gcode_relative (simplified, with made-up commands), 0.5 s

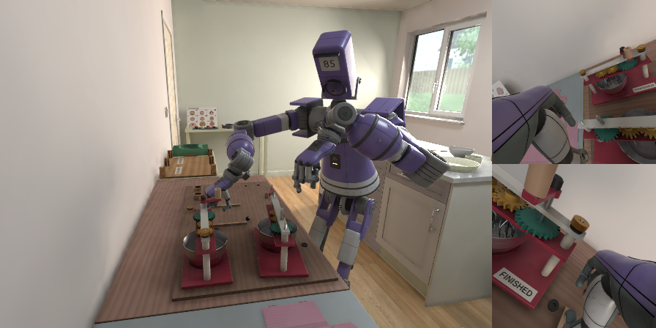R 610 -147 82, -1 1 -100, 88 -48 -1, 25, tips 16 18 107, 17 73 108, 6 44 74, -10 40 66. L 530 197 267, 0 0 -100, -99 14 0, 25, tips 15 -19 124, 15 -75 125, 6 -43 74, -10 -40 66. Base. Camera 1139 632 542, -63 -73 -28, -75 66 0

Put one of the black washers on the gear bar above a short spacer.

T1 G91 G1 X7.4 Y0.6 Z-26.9 A-0.3 B-0.2 C-1.5 S18.0
T1 M100 (thumb) 0.4 3.5 -1.2
T1 M100 (index) -0.6 -1.0 0.8
T1 M100 (middle) 0.5 0.0 0.3
T1 M100 (ring) 0.0 0.0 0.7
T2 G91 G1 X1.4 Y20.3 Z4.3 A-0.1 B-0.2 C6.2 S25.3
